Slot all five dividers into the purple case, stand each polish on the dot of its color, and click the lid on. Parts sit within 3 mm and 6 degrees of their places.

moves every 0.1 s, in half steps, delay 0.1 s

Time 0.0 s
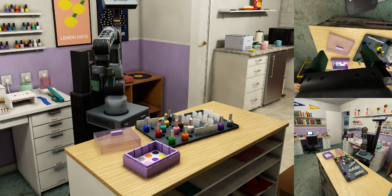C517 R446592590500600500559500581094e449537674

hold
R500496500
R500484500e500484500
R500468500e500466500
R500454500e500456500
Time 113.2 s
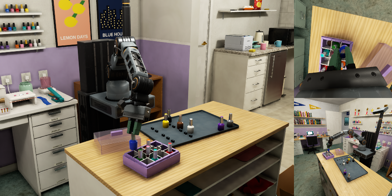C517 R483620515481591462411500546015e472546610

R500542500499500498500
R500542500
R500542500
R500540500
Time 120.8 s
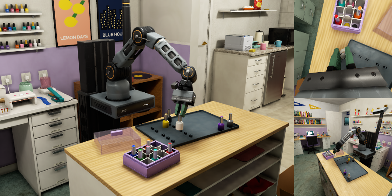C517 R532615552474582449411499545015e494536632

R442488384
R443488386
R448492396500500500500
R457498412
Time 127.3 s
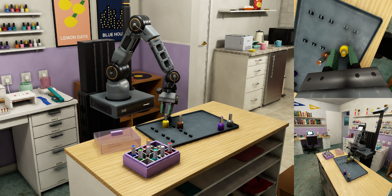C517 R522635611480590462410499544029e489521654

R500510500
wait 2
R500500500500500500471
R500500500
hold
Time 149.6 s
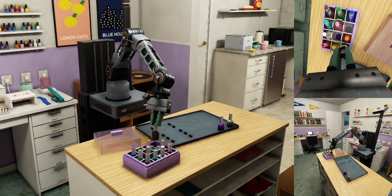C517 R506619536480591462411500546015e481536622

R501512502
R501526502
R498538501
R498542501
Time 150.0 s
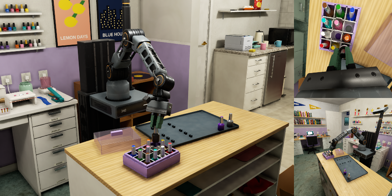C517 R506623537480591462411500546015e482537621

R500544500
R500542500
R500540500
R500530500
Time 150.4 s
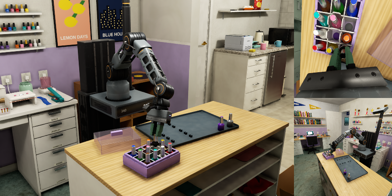C517 R506632536480591462411499546015e483541618

R501518502
R501506502
hold
hold
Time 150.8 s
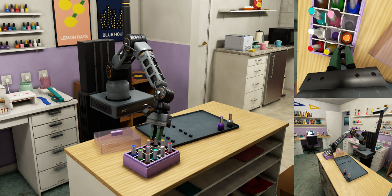C517 R507635537480590462411500546015e484543617

R500502500502500499511
hold
hold
hold
hold
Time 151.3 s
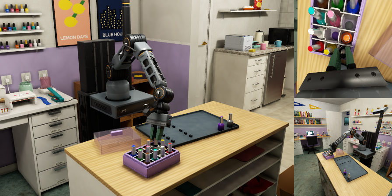C517 R507636537481591463411500546021e484543617

hold
hold
hold
R499488498
R499476498
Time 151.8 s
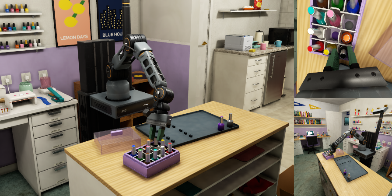C517 R507636537481591463411500546026e484543617

R500466500
R504464502500500500503
R516476511500498500500
R532490523500496500500
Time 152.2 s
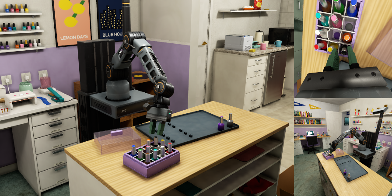C517 R507629537481591463411500546026e483540619

R558498542500494500500
R579500556500490500503
R593500568500488500503
R598500572500488500503
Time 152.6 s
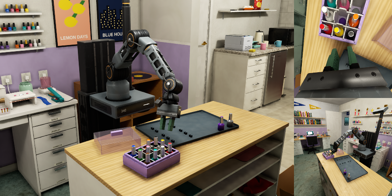C517 R521628547483591462408500540027e488538624

R599500574500488500500
R599500574500488500500
R601500572500488500500
R601500572500488500500
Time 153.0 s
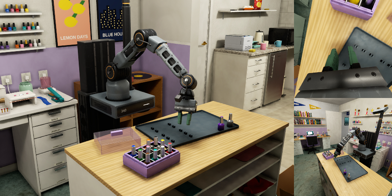C517 R543628562486590460405500532029e497538631

R599500574500488500500
R599500574500488500500
R599500574502488499500
R598500572502488499500
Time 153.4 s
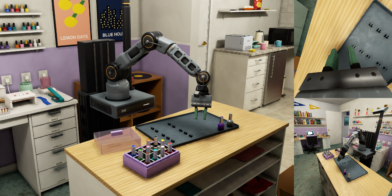C517 R565628578490590458403500523029e506542638

R598500572500488500500
R597500570500488500500
R586500563500490500500
R571500552500492500500
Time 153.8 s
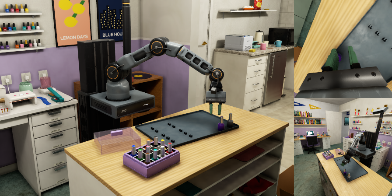C517 R586628594493590458401499515029e516550645

R545500531500494497500
R523500515
R508500504500498500500
hold
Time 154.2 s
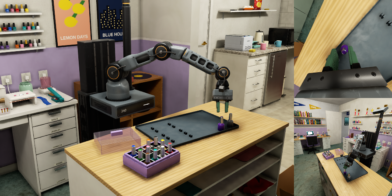C517 R594628600495591458401500511029e521556649

hold
hold
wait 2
R500506500
R500516500
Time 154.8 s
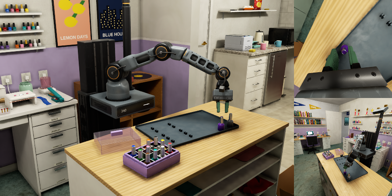C517 R594628600495590458401499511029e522557649

R500530500
R500540500
R498534501
R498522501
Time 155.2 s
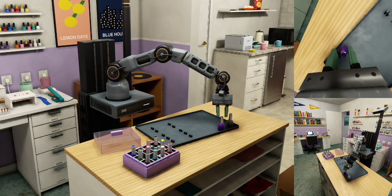C517 R594635600495590458401499511029e523560648

R500510500
hold
hold
R498500501500500500471
hold
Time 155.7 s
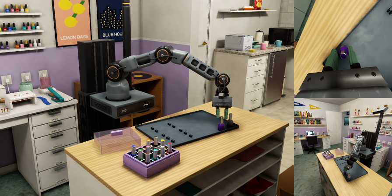C517 R594637600495590458401499511029e523561648

hold
hold
hold
hold
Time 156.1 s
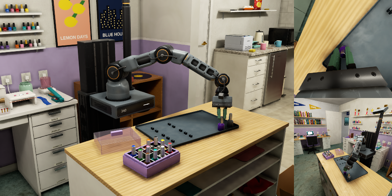C517 R594637600495590458401499511016e523561648

hold
hold
R499486498
R499468498
R499440498
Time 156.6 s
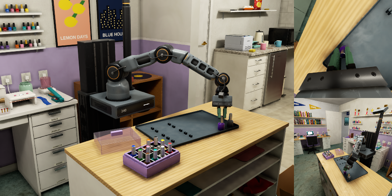C517 R594635600495590458401499511015e523560648

R495418496
R480424483500504500500
R462444466500508500500
R437470442500512500500
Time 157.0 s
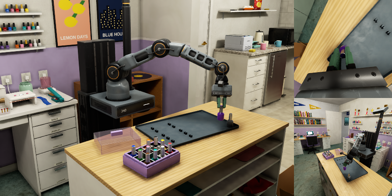C517 R591620597494590458401500513015e519553648

R417486425500514500500
R407492415500516500500
R404492414500518500500
R403492413500518500500
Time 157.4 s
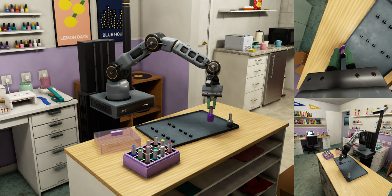C517 R573617581490591459403500524015e511544642

R403492413500518500500
R403494413498518501500
R403494413498516501500
R403492413500516500500
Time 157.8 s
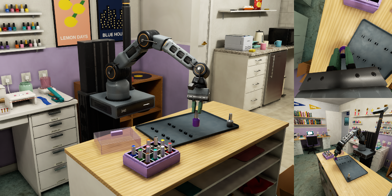C517 R552615562485590460407500536015e501540635

R403492413500518500500
R403494413500518500500
R403494413500516503500
R403494413500516503500
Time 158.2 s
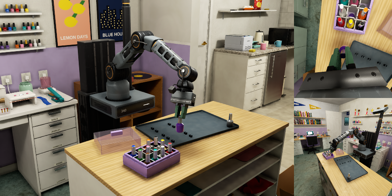C517 R530614543480591463412500548015e493540626

R405494416500518500500
R413496423499516498500
R426498433498512501500
R451512457498508501500
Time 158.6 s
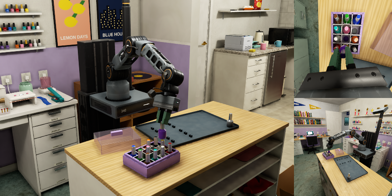C517 R511613526476591466419500558015e486545616

R476526478
R492526493500502500500
R497518500
R500510500
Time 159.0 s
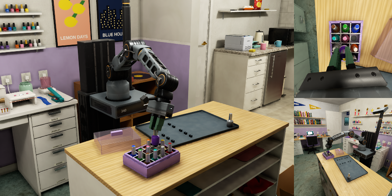C517 R505617521474591467421500561015e484550612

R501504502
R501500502
hold
hold
R500504500
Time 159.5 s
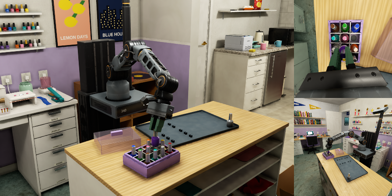C517 R505618522474591467421499561015e484550612

R500512503
R500526503
R501536502
R500544500
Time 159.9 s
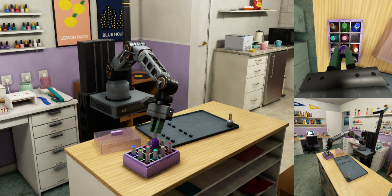C517 R505621522474591467421500561015e484551611

R500544500
R498542501
R498540501
R500530500
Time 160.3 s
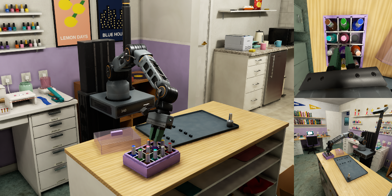C517 R505631522474591467421500561015e485555609

R500518500
hold
hold
hold
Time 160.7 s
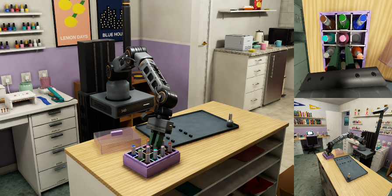C517 R505635522474591467421500561015e485557609

R500500500500500500511
hold
hold
hold
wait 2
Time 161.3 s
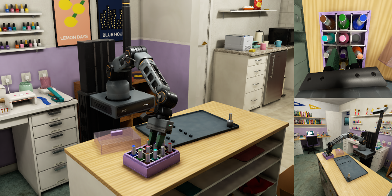C517 R505635522474591467421500561026e485557609

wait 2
R500488500
R502476499
R502462499
R504456502500500500503
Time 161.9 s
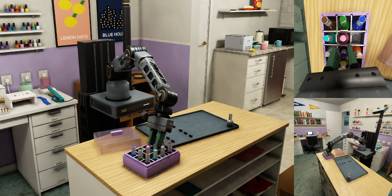C517 R505633522474591467421500561026e485556609

R515468514500494500500
R532488526500488500500
R556500546500482500500
R576502566500476500500
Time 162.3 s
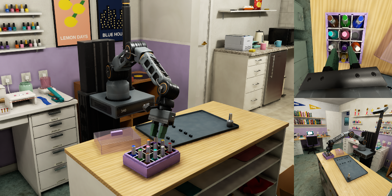C517 R509626525476591465418500557029e486551612

R589500576500470500500
R592500581502468499500
R593500583502468499500
R595500581500468500500
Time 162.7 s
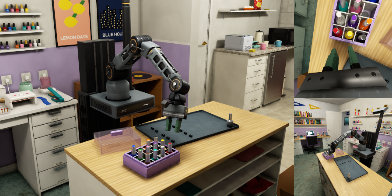C517 R527627540483591461408500539029e492544621

R595502581500466500500
R595502581500466500500
R593502583502468499500
R595500584502468499500
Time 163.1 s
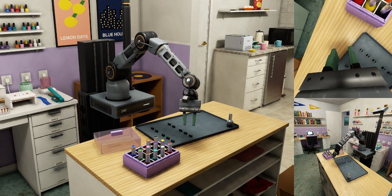C517 R548627558493590458401500515029e499541630

R593500583500468500500
R595500581500468500500
R595502581500468500500
R593502583500468500500
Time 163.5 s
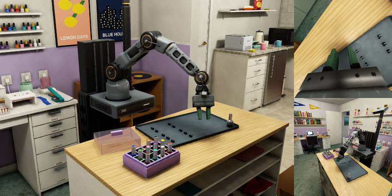C517 R569627576503591458400499491029e506541638

R593502583502468499500
R593500583502468499500
R593502583500466500500
R591502582499468498500
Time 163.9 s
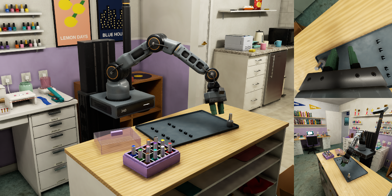C517 R589627594513591460406499467029e514546646

R582502574500472497500
R568500559502476499500
R543500535500484500500
R521500519499492498500
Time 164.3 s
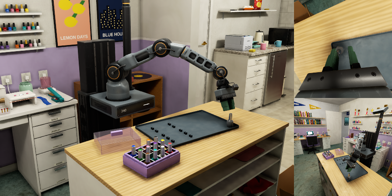C517 R607628609522591464415500448029e521553652

R508500507
hold
hold
hold
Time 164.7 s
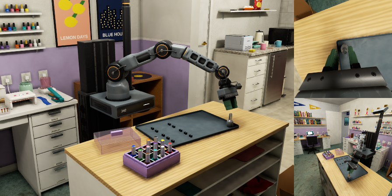C517 R610628612524590464417500445029e522555653

hold
hold
R500506500
R500516500
R500532500
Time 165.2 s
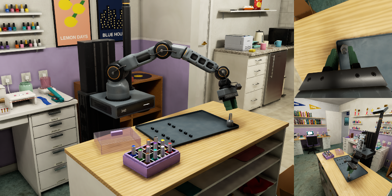C517 R610629612524590464417500445029e522555653

R499540498
R497536500
R500522500
R500510500
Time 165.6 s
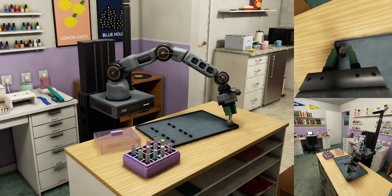C517 R610636612524590464417500445029e523558652

hold
hold
R500500500500500500471
hold
hold
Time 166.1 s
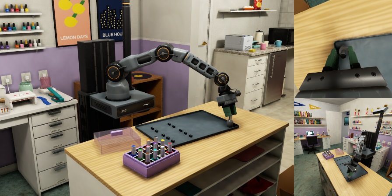C517 R610637612524590464417500445029e524559652

hold
hold
hold
hold
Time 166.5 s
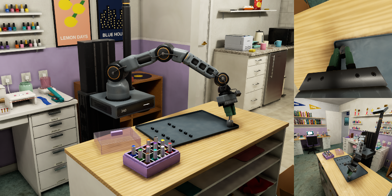C517 R610637612524590464417500445015e524559652

hold
R500486500
R498470501
R498442501
R496418498
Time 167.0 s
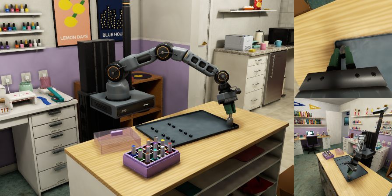C517 R610633612523590464417500445015e523557652

R482408486501504502500
R463414470501510502500
R438440449500518500500
R416466433500522500500
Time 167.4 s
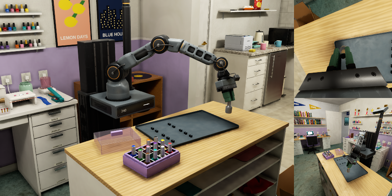C517 R604614607522591463414500449015e518548652

R404486427500524500500
R400494422500526500500
R399498420500526500500
R396498420501528502500
